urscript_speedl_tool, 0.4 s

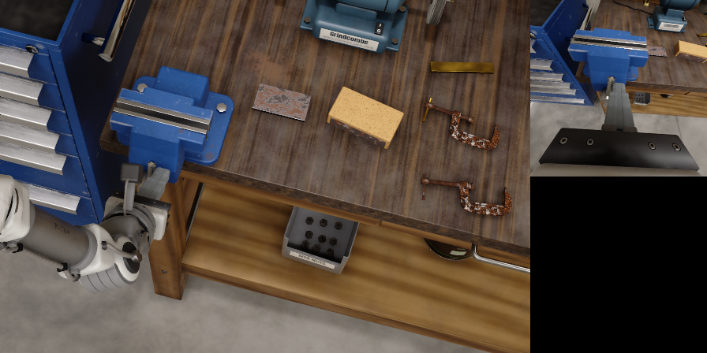R -85 1168 553, 20 60 78, 97 0 -24, 0. Camera 1262, 5 90 43, 100 -6 0

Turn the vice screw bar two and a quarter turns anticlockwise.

speedl(in_tool([-0.083, -0.145, 0.056, 0.00, 0.00, 0.00]), a=5)
rq_move(255)
